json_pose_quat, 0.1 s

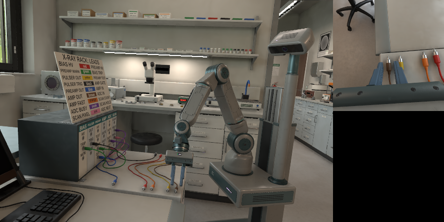R 475 267 33, 21 55 -81, 94 -35 0, 23. Base. Camera 711 1079 439, -21 -97 -15, -98 21 6
{"arm": {"position": [0.475, 0.267, 0.033], "rotation": [0.177, -0.780, -0.544, -0.256], "gripper": 0.023}, "base": [0.000, 0.000, 0.000]}

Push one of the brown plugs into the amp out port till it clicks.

{"arm": {"position": [0.476, 0.269, 0.021], "rotation": [0.177, -0.780, -0.543, -0.256]}}
